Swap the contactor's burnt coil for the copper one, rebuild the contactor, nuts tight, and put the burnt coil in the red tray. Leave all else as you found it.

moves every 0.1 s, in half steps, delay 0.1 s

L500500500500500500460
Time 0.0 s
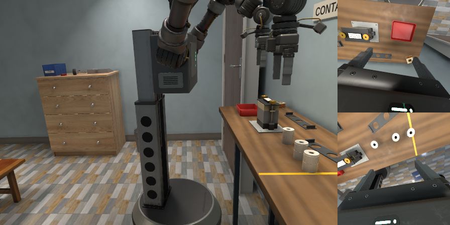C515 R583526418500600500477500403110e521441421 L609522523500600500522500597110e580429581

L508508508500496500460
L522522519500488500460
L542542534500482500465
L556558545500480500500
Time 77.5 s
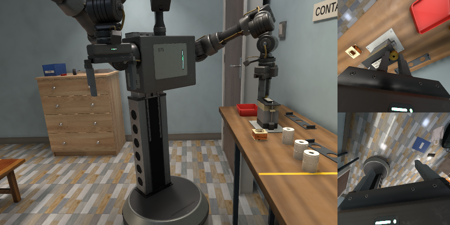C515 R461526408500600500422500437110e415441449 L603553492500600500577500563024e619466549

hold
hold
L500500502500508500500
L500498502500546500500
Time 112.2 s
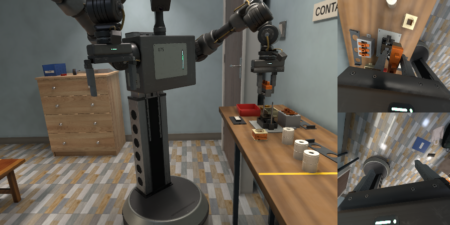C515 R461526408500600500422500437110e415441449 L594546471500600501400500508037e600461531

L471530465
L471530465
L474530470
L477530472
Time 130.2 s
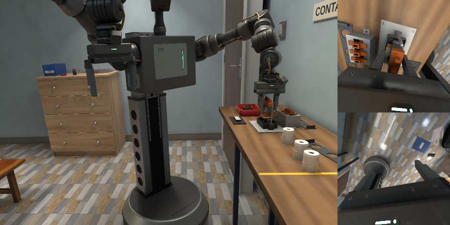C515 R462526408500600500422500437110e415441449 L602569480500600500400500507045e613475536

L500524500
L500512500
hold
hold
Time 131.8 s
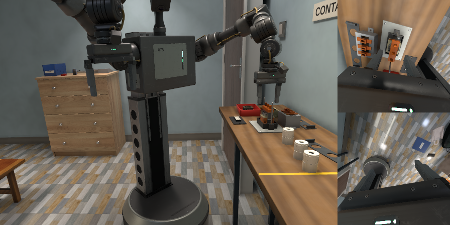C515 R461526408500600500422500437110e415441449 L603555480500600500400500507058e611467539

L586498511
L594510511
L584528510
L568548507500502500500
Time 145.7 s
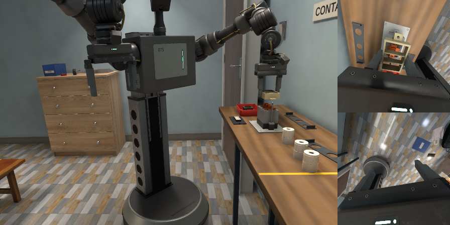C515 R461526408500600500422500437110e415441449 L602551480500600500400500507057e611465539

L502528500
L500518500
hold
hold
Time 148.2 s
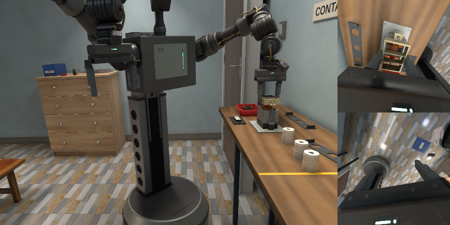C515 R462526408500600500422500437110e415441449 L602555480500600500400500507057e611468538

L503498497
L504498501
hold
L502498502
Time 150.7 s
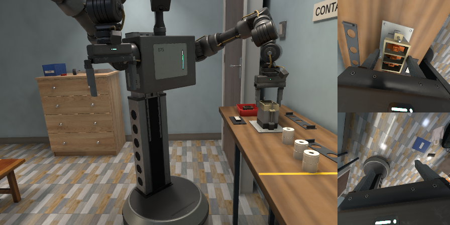C515 R461526408500600500422500437110e415441449 L602561480500600500400500507074e612472537

L500478500
L497458503500500500466
L484450519
L465454539
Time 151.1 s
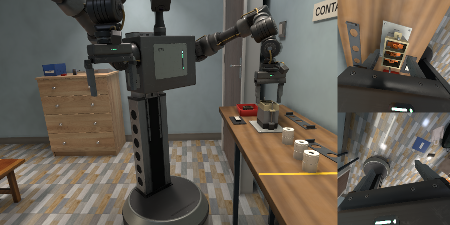C515 R462526408500600500422500437110e415441449 L602556480500600500400500507074e612469538

L448466560
L434478574e517472543
L429498580
L432518577
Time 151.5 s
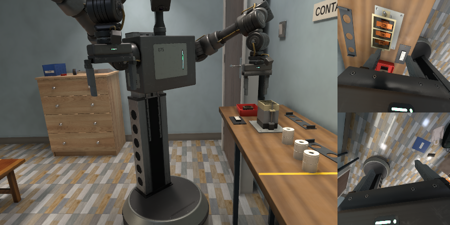C515 R461526408500600500422500437110e415441449 L591550493501600500400501507061e614463546

L443550565
L457578548
L471598530
L484602519e510566474
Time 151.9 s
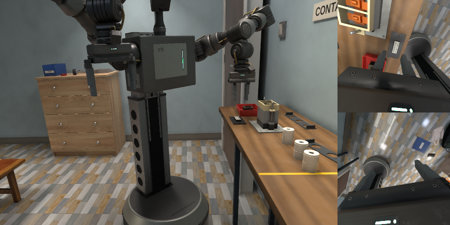C515 R461526408500600500422500437110e415441449 L580561505500600500400500507040e618467547

L492584510
L495560505
L498532502
hold
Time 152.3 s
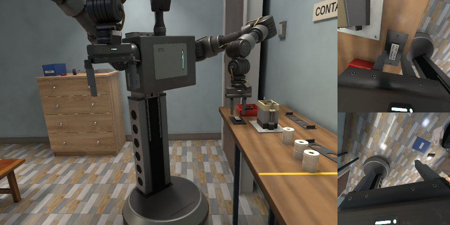C515 R461526408500600500422500437110e415441449 L578577507500600501400500507040e619479542

hold
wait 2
L502512500
L502522500
L502526500
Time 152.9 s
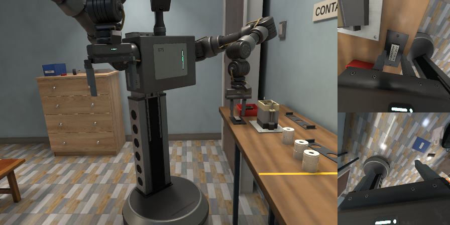C515 R461526408500600500422500437110e415441449 L579578506500600500400500507040e619481542

L500520500
L500512500
hold
hold
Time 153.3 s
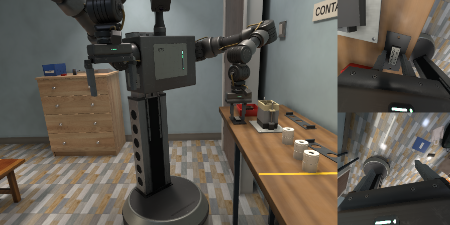C515 R461526408500600500422500437110e415441449 L579582506500600500400500507040e620484541

L500500502500502500460
hold
hold
L500500500
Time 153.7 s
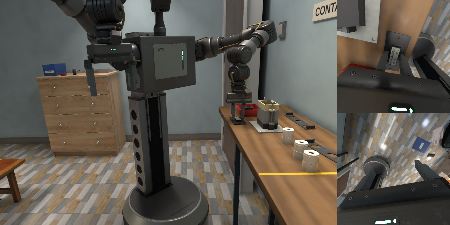C515 R461526408500600500422500437110e415441449 L579582507500600500400500508024e620484541

hold
hold
L500480500
L500456500
L500436500
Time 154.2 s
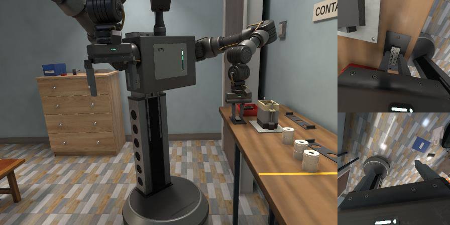C515 R462526408500600500422500437110e415441449 L579581507500600500400500508023e620484541

L500426500
L505414495
L513404487e490426528
L525408471
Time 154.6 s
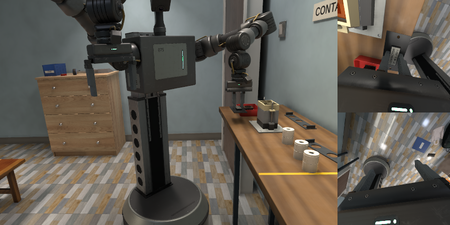C515 R461526408500600500422500437110e415441449 L579567506500600500400500508023e619473545

L538418457
L554444440
L565470428e472470486
L570492423e468482470
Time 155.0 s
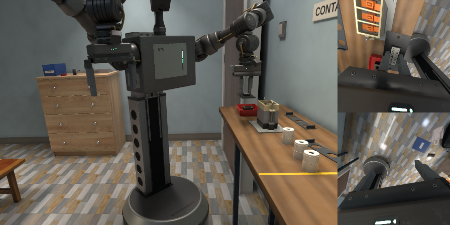C515 R461526408500600500422500437110e415441449 L586550498500600500400500508023e616462548

L570498423e471496465
L555502438
L541504456
L522504476
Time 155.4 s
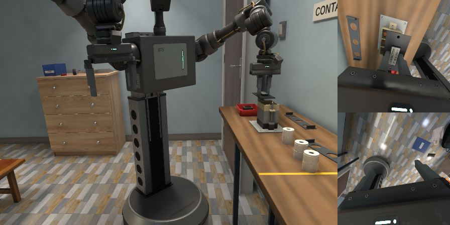C515 R461526408500600500422500437110e415441449 L599549483499600501400499508023e610461542

L508502492
hold
hold
hold
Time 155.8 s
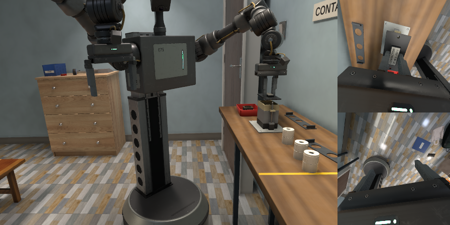C515 R461526408500600500422500437110e415441449 L602550480500600500400500508023e609462540

L500512500500498500500
L500524500
L500532500
L500528500
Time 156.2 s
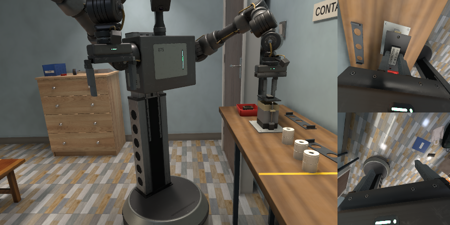C515 R461526408500600500422500437110e415441449 L602553480500600500400500507023e610465539

L500518500
hold
hold
hold
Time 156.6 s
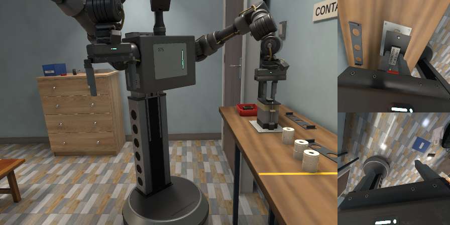C515 R461526408500600500422500437110e415441449 L602554480501600500400501507023e610465538

hold
L500508502
L500506502
hold
L498504502
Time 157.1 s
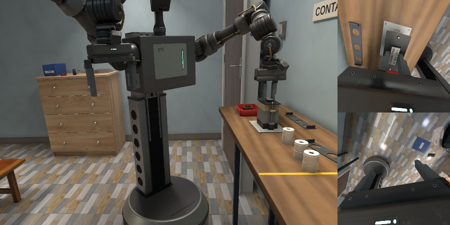C515 R461526408500600500422500437110e415441449 L602555480500600500400500507023e610465539

L500504500
L500498498
L502498498
L502498500
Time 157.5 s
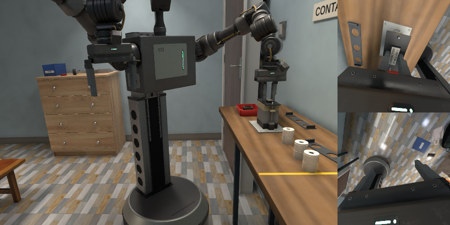C515 R461526408500600500422500437110e415441449 L602555480500600501400500507023e610466538

hold
L500500502
L500502502
L500504500
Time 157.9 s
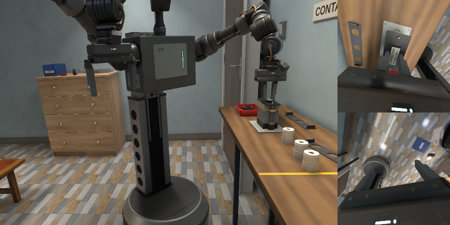C515 R461526408500600500422500437110e415441449 L602555480500600500400500507023e610466539

hold
hold
L500502500
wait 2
L500502500500500500517
hold
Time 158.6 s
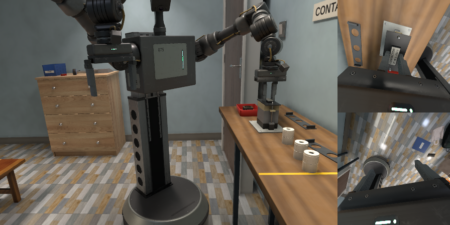C515 R461526408500600500422500437110e415441449 L602556480500600500400500507023e610466539

hold
hold
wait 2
L500488500
L500466500
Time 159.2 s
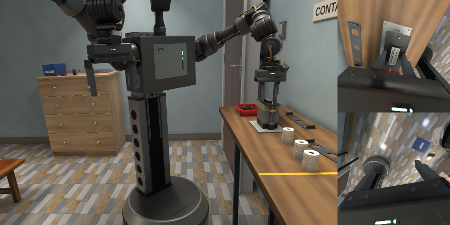C515 R461526408500600500422500437110e415441449 L602556480500600500400500507040e610466538

L503454513
L512458538
L523478564500498500500
L530504587
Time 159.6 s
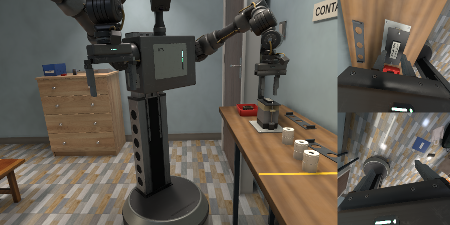C515 R461526408500600500422500437110e415441449 L604548485500600500400500507040e613460546

L534526598500498500500
L534536598e553512584
L532540597500498500500e547516582
L530540597e543520583
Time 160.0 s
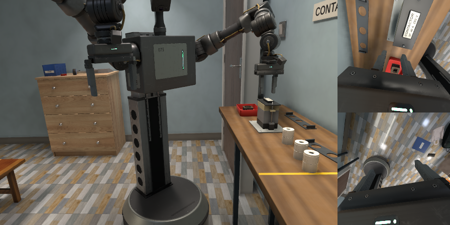C515 R462526408500600500422500437110e415441449 L610552501500600500400500506040e622462559

L532540597e541526585
L534542598502498500500e536528586
L534544598e532532585
L532544595500498500500e528534588
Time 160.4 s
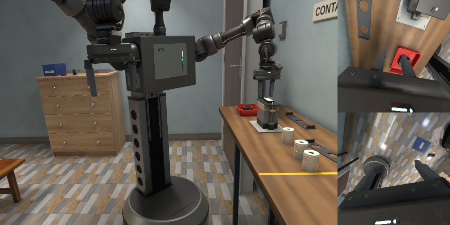C515 R461526408500600500422500437110e415441449 L616560521500600500400500505040e630467576

L531546593500498500500e524536587
L529550590500498500500e522552587
L526550577e518558576
L520546556500498500500e512550556
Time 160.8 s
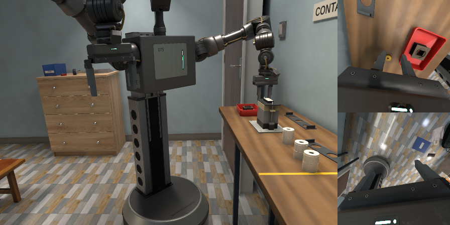C515 R461526408500600500422500437110e415441449 L623571542500600500400500503040e637478598

L511532531
L503516513
hold
hold
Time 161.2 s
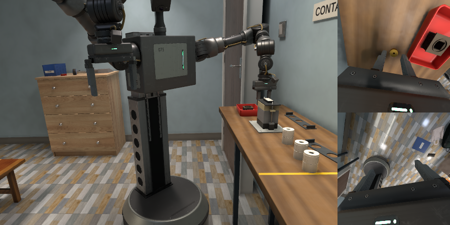C515 R462526408500600500422500437110e415441449 L625577548500600499400500503040e637482602

hold
L502510500
L502522500
L502526500
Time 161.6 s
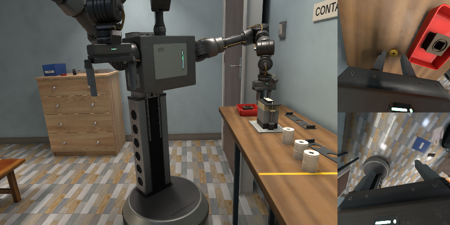C515 R461526408500600500422500437110e415441449 L625578548500600500400500503040e637483602

L500522498
hold
hold
hold
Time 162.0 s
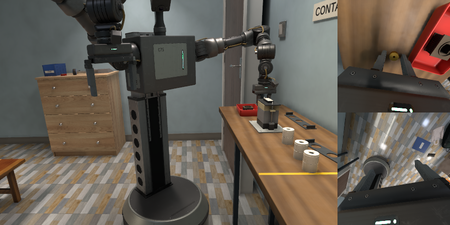C515 R462526408500600500422500437110e415441449 L626582548500600500400500503040e638485601

L500500500500500500460
hold
hold
hold
hold
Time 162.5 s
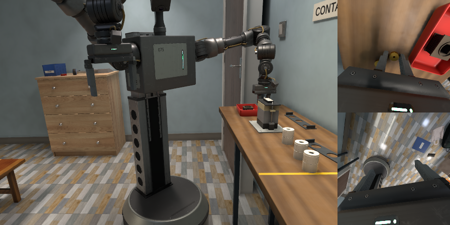C515 R462526408500600500422500437110e415441449 L626582548500600500400500503023e638485601

hold
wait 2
L500476500500484500500
L498450498500466500500
L493424478500458500500
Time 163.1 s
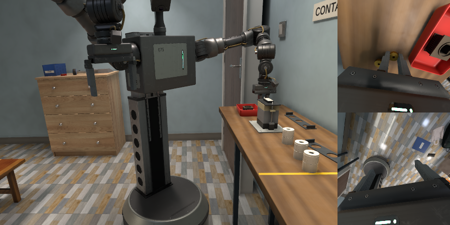C515 R462526408500600500422500437110e415441449 L626581548500600500400500499022e638484601

L486414454502458500500e487444464
L478418432502460500500e485440439
L475430417502460500500e482446424
L473444408500460500500e480458414
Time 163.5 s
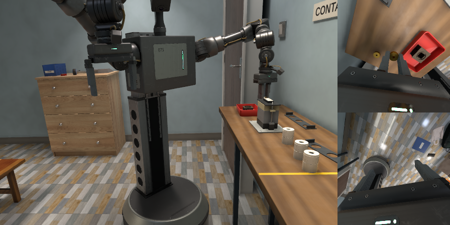C515 R461526408500600500422500437110e415441449 L622563538500600500406500467022e634472591

L472452404500458500500e477464409
L471460401500458500500e473470408
L469466401500460500500e467474407
L469470399498460500500e457466408
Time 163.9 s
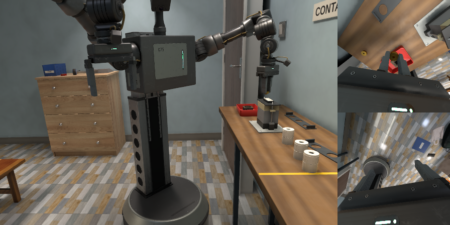C515 R462526408500600500422500437110e415441449 L617554518500600500419500441022e629466572

L470472397498460500500e451470407
L470474395498460500500e449480407
L468478395500460500500
L470482397500460500500
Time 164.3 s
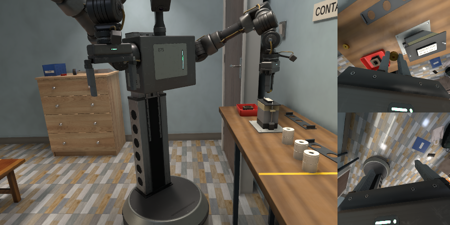C515 R461526408500600500422500437110e415441449 L610548497500600500439500421022e618461553

L470486397500458500500e436500408
L470494397498460500500e428502408
L471502401498460498500e427514412
L477518427498460498500e449528433
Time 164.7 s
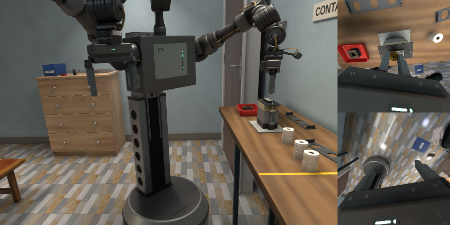C515 R462526408500600500422500437110e415441449 L605546478499600501461500408022e608461539

L489528459500462500500
L498522483498476500500
L501508496498490500500
hold
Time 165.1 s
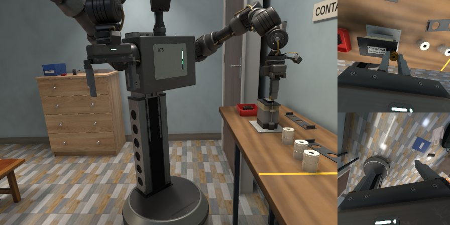C515 R462526408500600500422500437110e415441449 L601550467500600500485500401022e601467529

hold
hold
L500500500500458500500e500500500
L502500500500416502500e502504498
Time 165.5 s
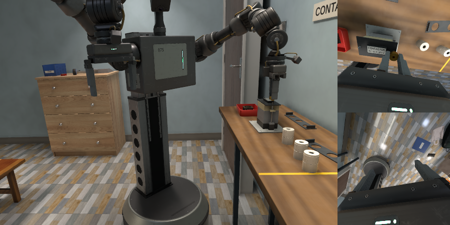C515 R461526408500600500422500437110e415441449 L601550468500600500486500401022e601467529

L502500502500394502500e501502496
L500500502500392500500e500502498
L498500500500392500500e500500500
L498500500500392500500e496496499
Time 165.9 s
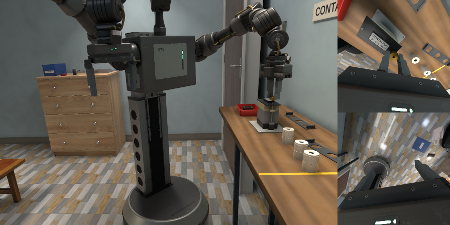C515 R462526408500600500422500437110e415441449 L602550468500600500549500413022e601467529

L500500500500392500500e498498500
L500498502500392500500e500500500
L502498502500392500500e500500500
L502500500500392500500e502502500
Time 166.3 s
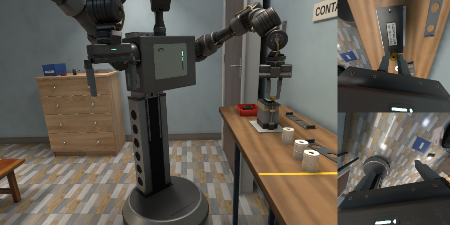C515 R461526408500600500422500437110e415441449 L601550468500600500598500480022e601467529

L500500500500392502500e500500498
L500502500500396502500
L500508502500418500500
L500518502500442500500
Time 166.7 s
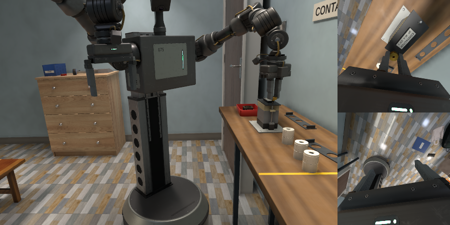C515 R461526408500600500422500437110e415441449 L601550468500600500590500544022e601468529

L500518502500456500500e507516497
L500516500500462500500e504512499
L500512500500476500500
hold
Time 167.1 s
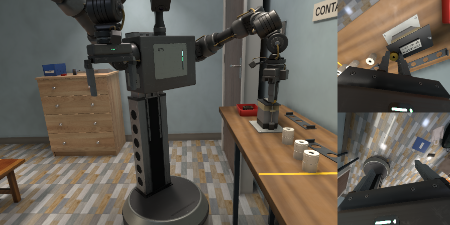C515 R461526408500600500422500437110e415441449 L601553468500600500567500574022e603472529

hold
hold
L500506498500544500500
L500504498500588500500
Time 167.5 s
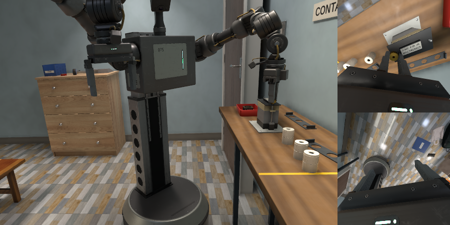C515 R461526408500600500422500437110e415441449 L601553468500600500566500575022e603472529

L500504498500614500500e487476501
L500504498500618500500
L500504498500620500500
L500504498500620500500
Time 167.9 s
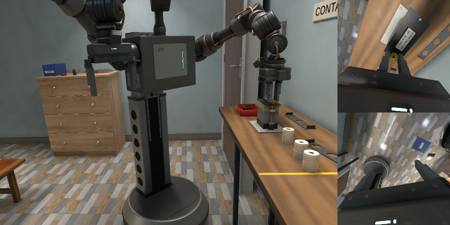C515 R461526408500600500422500437110e415441449 L601553468500600500599500517022e601468529

L500504498500620500500
L500504498500618500500e498496502
L500504498500620500500e502504500
L500504500500618500500e502504500
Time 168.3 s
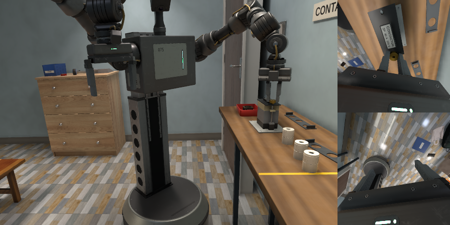C515 R461526408500600500422500437110e415441449 L601553468500600500579500439022e599465529

L500504500500618500500e502500502
L500504500500618500500e502502500
L500504500500620500500
L498502500500618502500e500500500
